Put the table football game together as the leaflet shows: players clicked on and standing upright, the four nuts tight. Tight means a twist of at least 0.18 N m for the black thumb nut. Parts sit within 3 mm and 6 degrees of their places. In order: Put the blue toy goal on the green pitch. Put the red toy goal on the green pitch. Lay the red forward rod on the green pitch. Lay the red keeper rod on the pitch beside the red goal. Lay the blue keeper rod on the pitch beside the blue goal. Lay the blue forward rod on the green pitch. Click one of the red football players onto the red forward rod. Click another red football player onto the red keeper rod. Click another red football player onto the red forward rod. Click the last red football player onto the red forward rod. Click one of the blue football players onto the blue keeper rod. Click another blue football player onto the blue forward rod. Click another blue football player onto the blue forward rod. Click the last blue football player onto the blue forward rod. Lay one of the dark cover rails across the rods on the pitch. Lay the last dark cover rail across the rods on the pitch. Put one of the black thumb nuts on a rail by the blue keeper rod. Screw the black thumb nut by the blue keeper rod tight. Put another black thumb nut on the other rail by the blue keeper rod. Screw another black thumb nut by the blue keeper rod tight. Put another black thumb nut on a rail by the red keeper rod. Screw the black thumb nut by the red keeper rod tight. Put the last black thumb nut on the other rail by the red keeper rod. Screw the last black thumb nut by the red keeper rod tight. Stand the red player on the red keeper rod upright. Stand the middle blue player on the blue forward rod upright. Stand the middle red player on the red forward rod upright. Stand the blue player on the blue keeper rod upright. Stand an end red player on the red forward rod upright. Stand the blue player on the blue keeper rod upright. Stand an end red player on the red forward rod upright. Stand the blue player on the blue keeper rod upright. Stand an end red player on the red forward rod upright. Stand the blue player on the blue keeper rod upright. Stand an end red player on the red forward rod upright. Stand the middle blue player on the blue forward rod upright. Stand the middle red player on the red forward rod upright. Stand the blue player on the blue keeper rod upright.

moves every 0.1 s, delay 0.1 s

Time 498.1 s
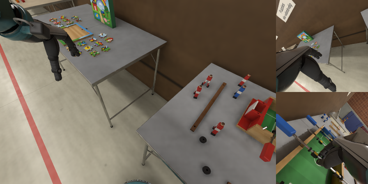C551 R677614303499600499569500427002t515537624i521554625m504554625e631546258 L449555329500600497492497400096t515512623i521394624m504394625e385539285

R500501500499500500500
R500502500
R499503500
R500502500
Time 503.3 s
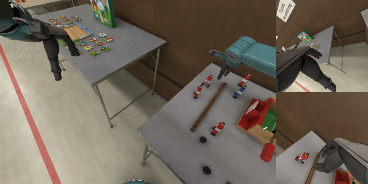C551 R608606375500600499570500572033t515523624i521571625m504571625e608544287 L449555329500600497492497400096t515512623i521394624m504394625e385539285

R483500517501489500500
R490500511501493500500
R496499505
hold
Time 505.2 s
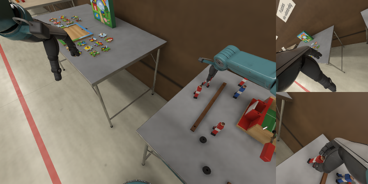C551 R603617380500600499561500579033t515523624i521571625m504571625e601551290 L449555329500600497492497400096t515512623i521394624m504394625e385539285

Rt500504500i500495500m500495500
Rt500504500i500495500m500495500
Rt500503500i500495500m500495500
Rt500503500i500495500m500495500
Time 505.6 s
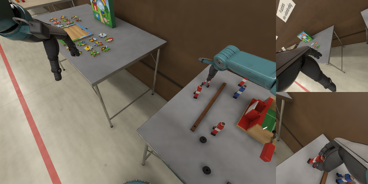C551 R603617380500600499561500579022t515527624i521564625m504564625e601551290 L449555329500600497492497400096t515512623i521394624m504394625e385539285

Rt500503500i500495500m500495500
Rt500503500i500495500m500495500
Rt500499500m500499500
Rt501505499i500497499m500499499
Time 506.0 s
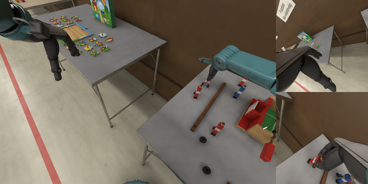C551 R603617380500600499561500579016t515528624i521559626m504559626e601551290 L449555329500600497492497400096t515512623i521394624m504394625e385539285

Rt501512497i500494497m501498498
Rt502517495i500492496m501496498
R500498500
R500488500500499500500t501515496i499490497m500494498
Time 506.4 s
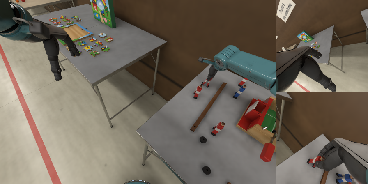C551 R603617380500600499561500579013t515531624i521559625m505560625e601551290 L449555329500600497492497400096t515512623i521394624m504394625e385539285

R501475500500498500500t501514496
R504462500500496500500e513479496
R507454501500495500500
R507455501500494500500
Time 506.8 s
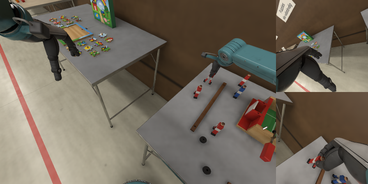C551 R604603380500600500557500582013t515531624i521559625m504559625e606543289 L449555329500600497492497400096t515512623i521394624m504394625e385539285

R506461500500494500500
R506469500500495500500
R504478501
R502489500500498500500
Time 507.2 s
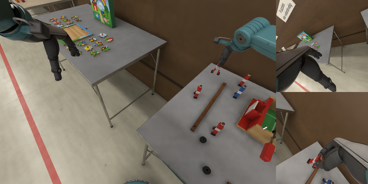C551 R606590380500600500551500586013t515531624i521559625m504559625e609538287 L449555329500600497492497400096t515512623i521394624m504394625e385539285

R501496500
hold
hold
hold
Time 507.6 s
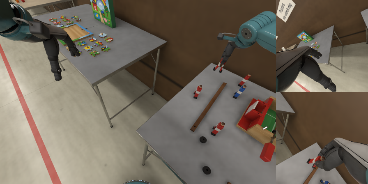C551 R607588380500600500550500586013t515531624i521559625m504559625e610537287 L449555329500600497492497400096t515512623i521394624m504394625e385539285

B499498496
B497494486
B493488471
B490483456
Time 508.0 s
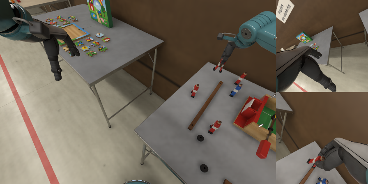C551 R607588380501600500550500586013t515531624i521559625m504559625e608537289 L449555329500600497492497400096t515512623i521394624m504394625e383539283

R502500499 B487478445
B485475437
B484473432
B484473431
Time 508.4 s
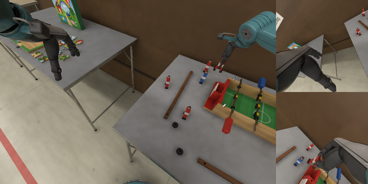C551 R607588380500600500550500586013t515531624i521559625m504559625e606537290 L449555329500600497492497400096t515512623i521394624m504394625e381539282

B485474434
B486477441
B488480451
B491485463
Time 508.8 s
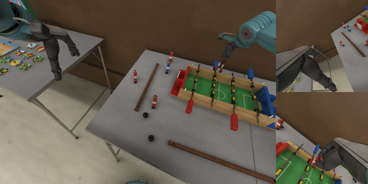C551 R607588380500600500550500586013t515531624i521559625m504559625e607537289 L449555329499600497492497400096t515512623i521394624m504394625e383539284

B495491477
B499497491
hold
hold
